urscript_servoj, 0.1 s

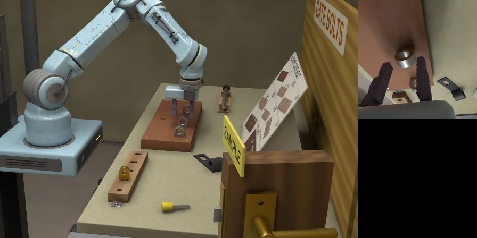R joints -50 50 -73 111 34 76 22, 520 24 75, 0 0 -100, 100 -1 0, 42. Torso joints 477. Camera 669 -1487 610, -11 93 -34, 99 13 2
servoj([-0.8769, 0.8734, -1.2788, 1.9453, 0.5869, 1.3190, 0.3921])
rq_move(107)
set_torso([0.477])

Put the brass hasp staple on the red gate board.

servoj([-0.8869, 0.8159, -1.3291, 1.9089, 0.4823, 1.3876, 0.4041])
rq_move(122)
